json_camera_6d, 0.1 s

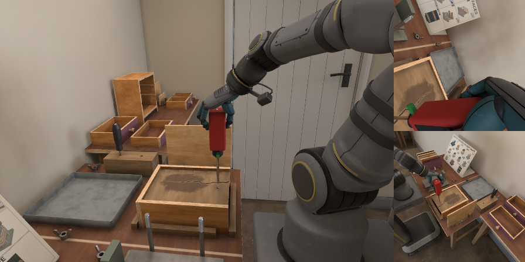R 50 -15 626, 6 73 68, -100 2 6, 36, tips 13 12 104, 18 61 105, 3 62 106. Base. Camera 479, -4 -93 -36
{"arm": {"position": [0.050, -0.015, 0.626], "rotation": [-0.029, 0.686, -0.727, -0.998, 0.022, 0.061], "gripper": 0.036, "thumb": [0.013, 0.012, 0.104], "index": [0.018, 0.061, 0.105], "middle": [0.003, 0.062, 0.106]}, "base": [0.000, 0.000, 0.000]}

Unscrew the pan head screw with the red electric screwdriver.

{"arm": {"position": [0.050, -0.009, 0.628], "rotation": [-0.029, 0.686, -0.727, -0.998, 0.022, 0.061], "gripper": 0.022, "thumb": [0.014, 0.036, 0.099], "index": [0.017, 0.046, 0.102], "middle": [0.004, 0.053, 0.103]}, "base": [0.000, 0.000, 0.000]}
